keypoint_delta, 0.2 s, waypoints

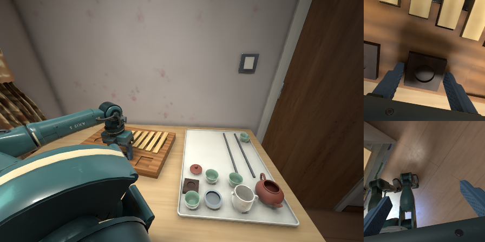R 456 154 -154, 0 100 0, 65 0 -76, 110. L -255 413 447, 0 100 0, 97 0 -22, 64. Base. Head 50 29. Camera 1268, 0 48 88, 100 0 0

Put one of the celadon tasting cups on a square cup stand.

R500500500 L506485496500500499500500501 B500500500 E500500
